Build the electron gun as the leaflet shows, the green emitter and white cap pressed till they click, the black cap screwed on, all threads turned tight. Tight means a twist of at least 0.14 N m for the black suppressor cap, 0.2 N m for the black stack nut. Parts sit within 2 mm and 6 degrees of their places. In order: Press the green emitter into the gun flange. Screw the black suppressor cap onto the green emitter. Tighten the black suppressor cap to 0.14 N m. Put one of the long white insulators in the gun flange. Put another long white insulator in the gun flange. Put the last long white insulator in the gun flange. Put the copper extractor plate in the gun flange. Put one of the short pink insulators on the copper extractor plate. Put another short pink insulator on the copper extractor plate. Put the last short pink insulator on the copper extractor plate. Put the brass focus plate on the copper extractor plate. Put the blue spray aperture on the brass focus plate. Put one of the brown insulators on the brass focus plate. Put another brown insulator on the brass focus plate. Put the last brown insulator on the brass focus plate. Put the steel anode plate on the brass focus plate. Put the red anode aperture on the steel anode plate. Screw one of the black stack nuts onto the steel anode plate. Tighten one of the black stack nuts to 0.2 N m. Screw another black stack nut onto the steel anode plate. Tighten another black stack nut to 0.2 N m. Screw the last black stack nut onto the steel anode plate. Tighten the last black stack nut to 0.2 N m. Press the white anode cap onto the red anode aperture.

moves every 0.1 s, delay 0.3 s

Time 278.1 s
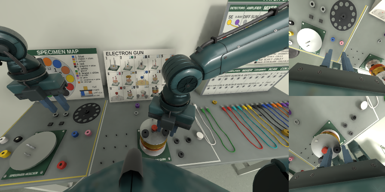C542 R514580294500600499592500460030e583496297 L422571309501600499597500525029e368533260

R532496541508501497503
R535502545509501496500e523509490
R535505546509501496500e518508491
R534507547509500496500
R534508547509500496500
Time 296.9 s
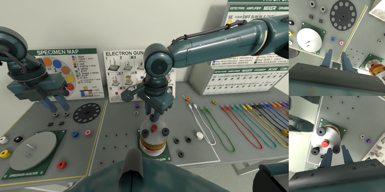C542 R504580309499600499428500569030e578511308 L422571309501600499597500524029e368533260

R500500500500446500500e501507502
R500500500500446500500
R500500500500446500500
R500500500500446500500
R500500500501450500500e500507502
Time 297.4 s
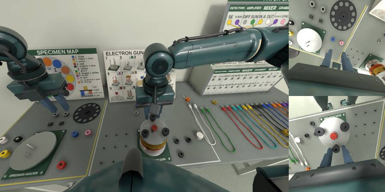C542 R504580309499600500402499478030e579516310 L422571309501600499597500525029e368533259

R500500500500468500500
R500500500500491500469
R500501500500521500500
R500500500500545500500e498492498
R500501499500555500500
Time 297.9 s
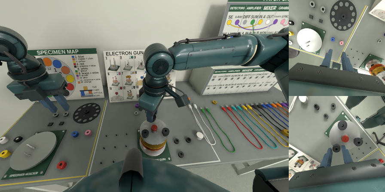C542 R504580309499600500453499412030e579520311 L422571309501600499597500525029e368533260

R499501499500557500500e498488497
R499501498499558500500
R499501498499558500500
R498501498500558501500e498489497
R497501498500557501500
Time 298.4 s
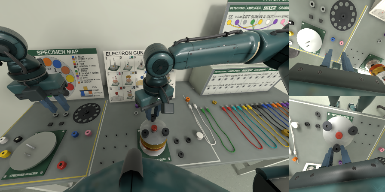C542 R504580309499600500407499464024e579517310 L422571309501600499597500525029e368533260

R497501498500557501500e497488496
R496501498499557501500
R496501498500558501500e496488496
R496501499500558502500e496486495
R495501499500558502500e496487495
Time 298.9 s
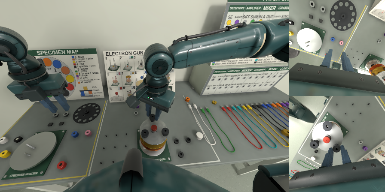C542 R504580309500600500422500562024e578511308 L422571309500600499597500524029e368533260

R495501500500558502500e496488495
R496501500500557501500e495487495
R498501500501558501500e495486494
R498501500501558501500
R498501500500557501500e494486493
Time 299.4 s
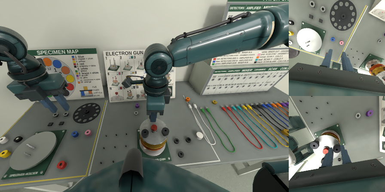C542 R504580309500600499515501599024e576504305 L422571309501600499597500525029e368533260

R498501500500558500500
R498501500500558500500e491483491
R498502500500558501500
R499502500501558501500e490482489
R499502500501558500500
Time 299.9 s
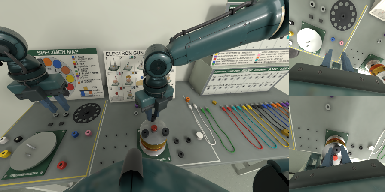C542 R504580309500600500593500537023e573497302 L422571309501600499597500524029e368533260

R499502500500558500500e487482487
R499502500500558500500
R499502500500558500500
R499502500500558500500e482481485
R499502500501553500500
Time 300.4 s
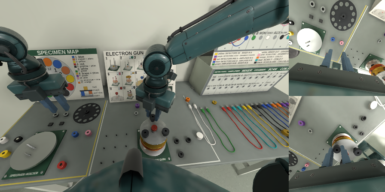C542 R504580309500600500579500438023e568488296 L422571309501600499597500525029e368533260

R499502500501534500500
R499502500500513500500
hold
hold
R500500500500500500500
